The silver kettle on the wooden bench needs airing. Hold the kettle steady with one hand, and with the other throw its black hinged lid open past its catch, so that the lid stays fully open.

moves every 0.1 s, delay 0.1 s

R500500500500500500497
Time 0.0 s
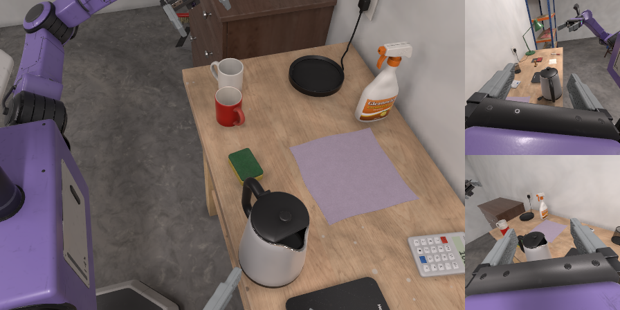C554 R519629291551512585586497449094e444677200 L492622425544510411415535462094e394653461

R502502506498499501500 L501505496500499501500
R505505516495498502494 L502512491501498502496
R509511531489497504500 L503525482502497504500
R513516545484496506494 L505537475503496507493
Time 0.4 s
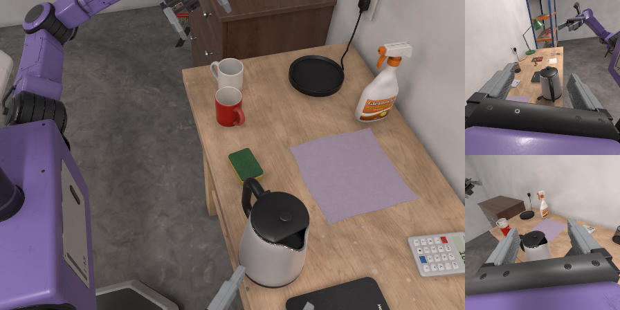C554 R520630293550515585587496450085e445675200 L493624423545511411415534461090e393654461

R515520554480494508500 L506546469504495509500
R516523556478494509494 L507550466504494510497
R515524554478493509500 L507552465505493510500
R514525550478494509494 L507552465505493510497
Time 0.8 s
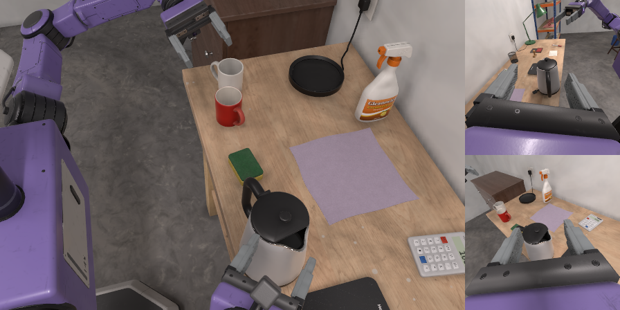C554 R524636309543537583590494456073e458658201 L495638414548518414414528457084e390658460

R512524546478494508500 L507552465505492510500
R511524542477494508494 L508552465505492511496
R510525538477493508500 L509552466506492512500
R508525535477493509494 L509553466506492513496
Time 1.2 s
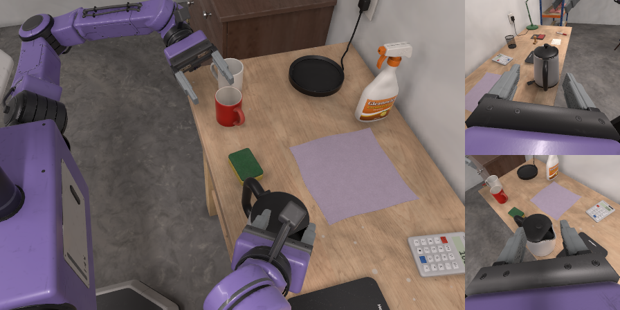C554 R528644324532559574593493465061e473639210 L497654403553528420415521451077e388661460

R507525530478493509500 L510554467506491514500
R506526526478494509500 L511554467507490514497
R505526522478494509500 L512553469507489515500
R503526519478494508500 L512552470508489515500
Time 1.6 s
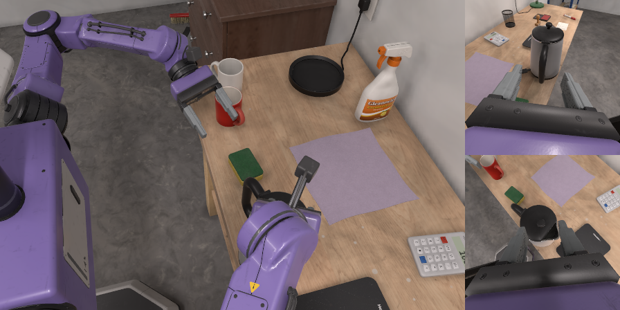C554 R531652333520579558596495473055e483626225 L500671392555542427418512444070e391659461

R502524515479494508500 L512547475507489515500
R501522511481494507500 L512541479507490514500
R500518507484495506500 L510531484505492512500
R500514504488496505500 L508523488504494510500e528472496
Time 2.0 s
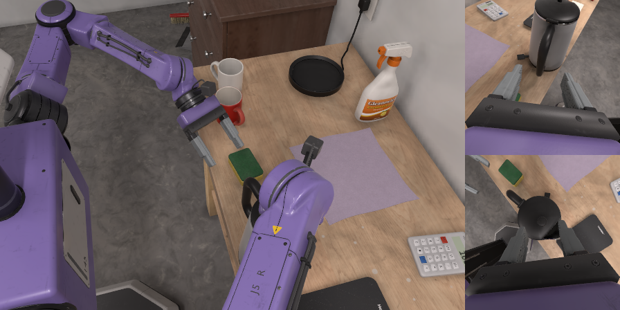C554 R532659338511590542598498480055e489619239 L504684385555554436422504437070e401652461

R500509501492498503500 L505514494503495506500e517477496
L503508498e510482496
L501503500e503491498
R499500500 Le501496499
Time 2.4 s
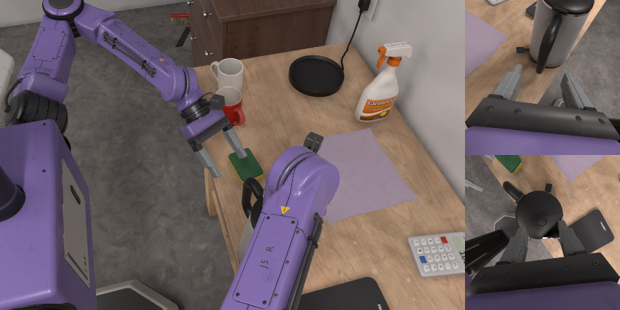C554 R532663339505595532599500483055e491617246 L506690382554561442426500432070e407645460

hold
hold
R500505502 L505506494
R501510504 L510512489500500501497e521480494
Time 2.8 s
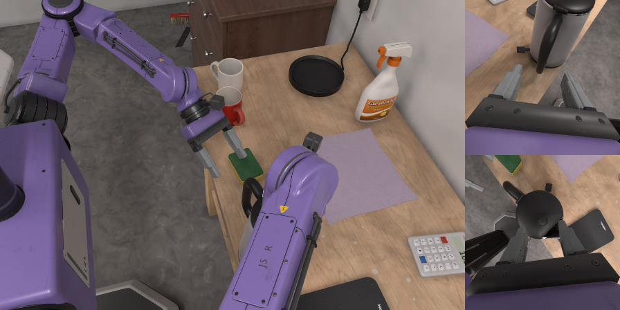C554 R531663339505595532599500483055e491617246 L506690382554561442426500432070e408644460

R501517507 L516520482e536468487
R502522508500499500493 L521524479500500500490e545461480
R502525508 L523527477e551460474
R502525508500500500494 L523527477500500500489e552464470
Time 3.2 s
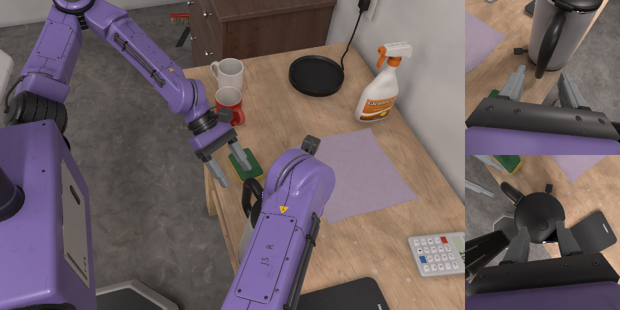C554 R532668341505595532599500484048e493618247 L511696376553562442426500432059e417636457

R501521507500500500500 L520524479
R500517506 L517519483500500500497
R500512504 L512513488
R500508503 L507508492500499499500
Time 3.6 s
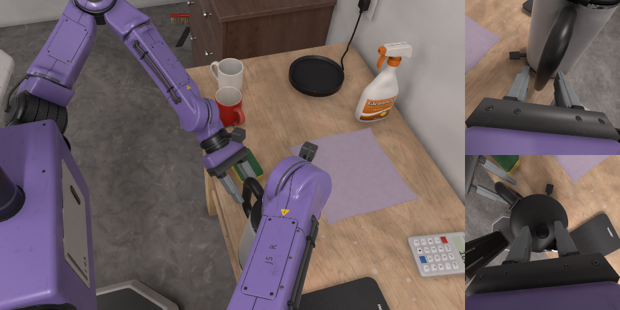C554 R532675343505595532599500484042e495620249 L517704370553562442426499433045e432627449

L504504496
R500501501500500500497
L500500499500500500500
R500500500500500500461 L500500500500500500460
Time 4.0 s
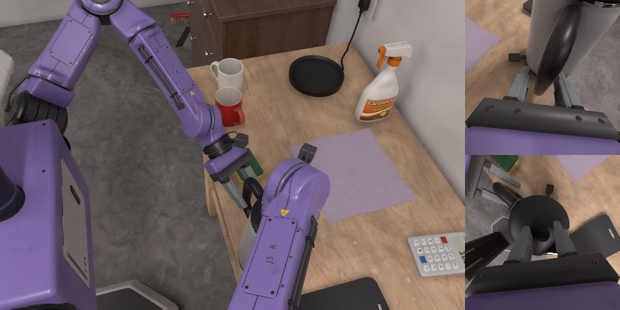C554 R532676343505595532599500484039e495621250 L519705369554561442427500432045e436625445

L500500500500500500460
R500500500 L500500500500500500470
hold
hold
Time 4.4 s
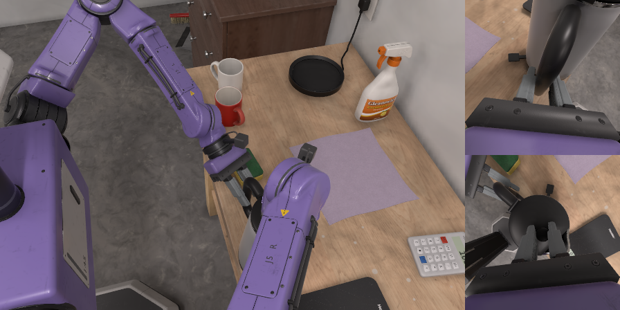C554 R532676343505595532599500484023e495621250 L519705369554561442427500432027e436625445

hold
R500496501498500496500
R499492503496500493500
R498486505493499487500
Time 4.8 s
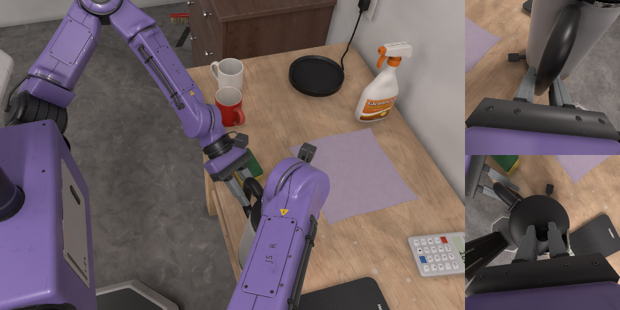C554 R532676344506595531599499484023e495620250 L519705369554562442427500432027e436625445

R497483508491498483500
R495481511490497481500
R494481513490495480500
R493482515489494481500
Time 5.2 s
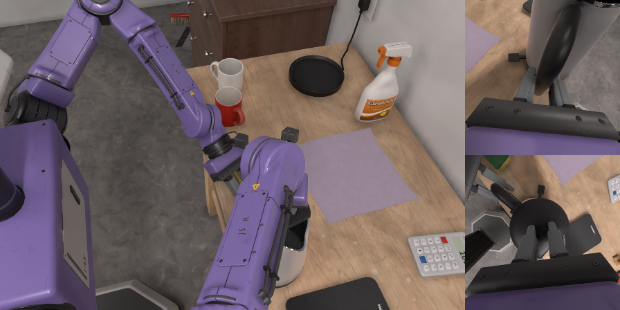C554 R531671346523595521597480486023e492614254 L519705369554561442427500432027e436625446

R492484516489493481500
R491486518488492482500
R491488519488491483500
R490490520487490484500
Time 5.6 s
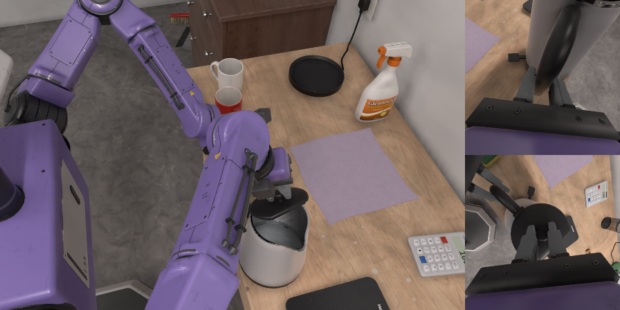C554 R529665350541590511591459497023e486606262 L519705369554561442427500432027e436625445

R490492521487489484500
R489495522486488485500
R490497522486488486500
R491500520487489489500
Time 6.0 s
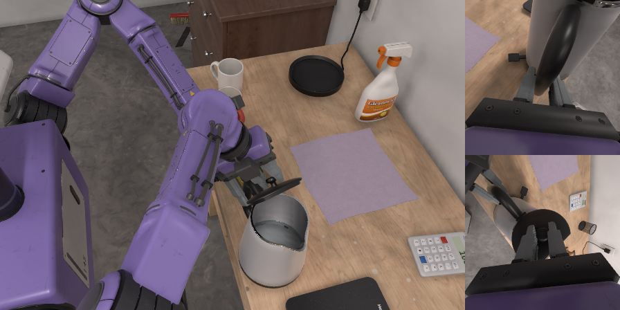C554 R525663357556583504582444514023e481601272 L519705369554561442427500432027e436625445

R492501517489490491500
R494502513491492494500
R496502510493494496500
R498502506496496498500
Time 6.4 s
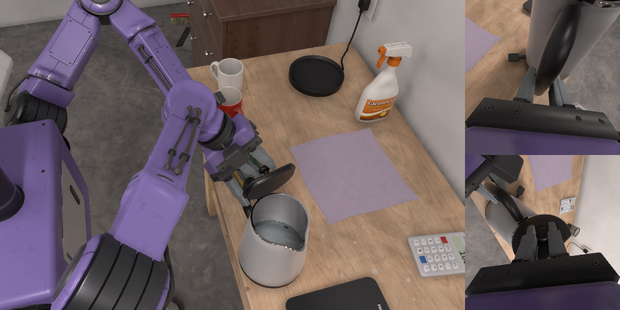C554 R523663361563577500574439528023e476598281 L519705369554561442427500432027e436625445

hold
hold
hold
R500501502500498500525
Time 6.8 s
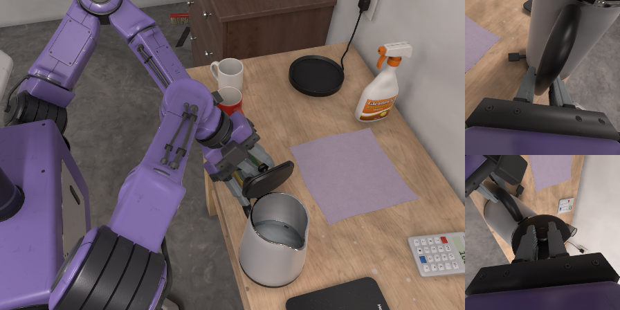C554 R522663362565576499572439532023e476598283 L518705369554561442427500432027e436624445

R499501502 L501500500501501500533
R499500502 L500499500
R497497500500499500506
R493491499501499502500
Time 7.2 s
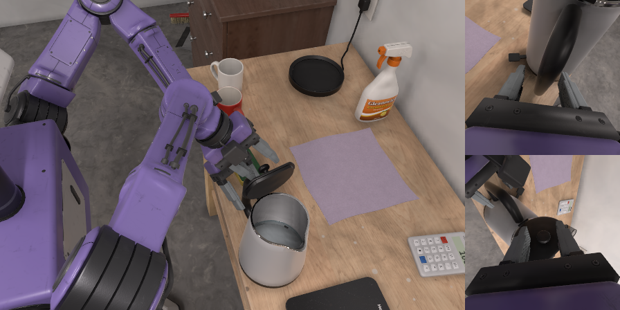C554 R522663363565576500572439533048e476598283 L519705369554562442427500432060e436624445

R486484497502498504511 L498498501500500500505e497499501
R477475493504497508500 L494493506e488498505
R468467488505496511515 L488486513500500500511e476498510
R460461479506495515500 L480475522e459497516
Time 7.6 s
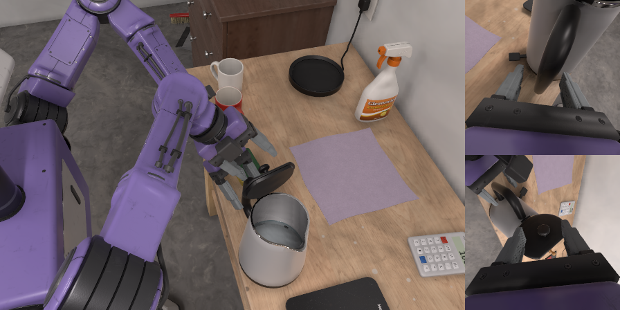C554 R518658362561579503574442533078e475597280 L518704370553562442427500432076e435624446

R455458470507494517514 L473467529500500500512e444500520
R453461460508493519500 L469460532
R455466452508493519500 L469458532500500500506
R461475450508493518500e505518434 L472459528
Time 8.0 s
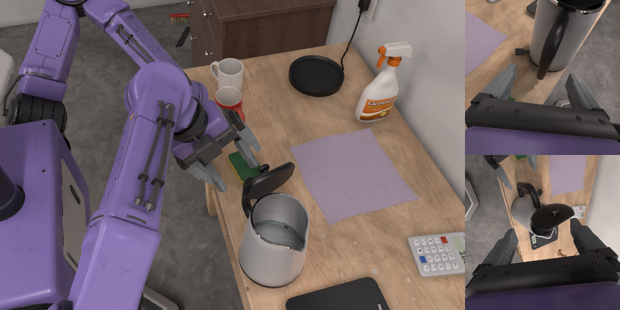C554 R504645353546588513581452534094e473596264 L510694379554562442427500432094e420624451

R469482451506494515500e507523441 L476463523e447520512
R478489459505496512500 L482469518500501501500e460530513
R485493468503497509500 L487477513e473539514
R491497481 L493486510e485533511
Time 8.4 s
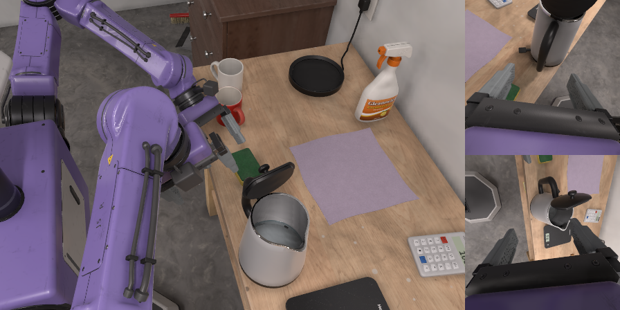C554 R494639338531592523585463536094e475602245 L502683386554561442427500432094e401629456

R495499490
L499497503
L500499501
hold
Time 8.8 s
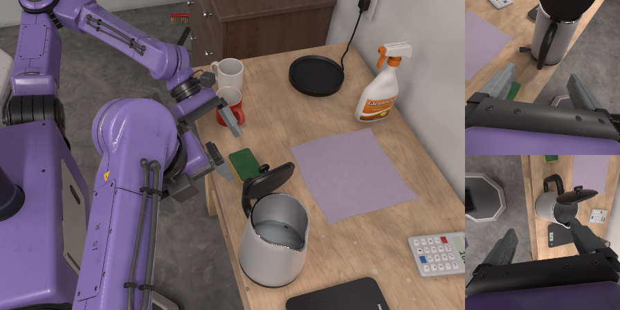C554 R493639335527593524586465537094e474604239 L501680388553562442426500432094e398638458

hold
hold
hold
hold
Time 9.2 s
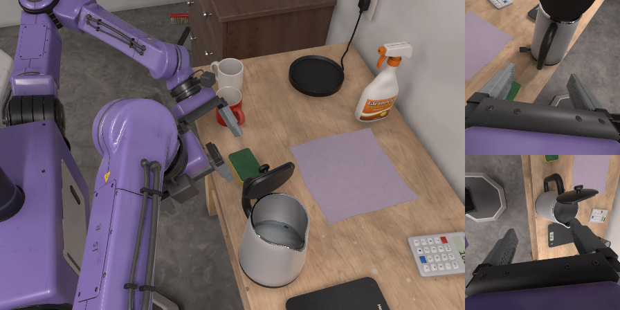C554 R493639334527593524586466537094e474604239 L501680388553562442426500432094e398638459

hold
hold
hold
hold
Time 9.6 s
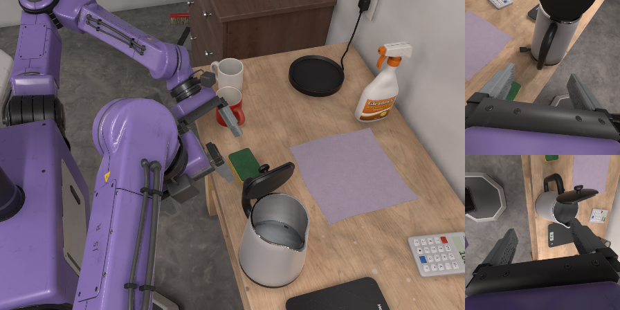C554 R493639334527593524586466537094e474604239 L501680388553562442426500432094e398638459

done
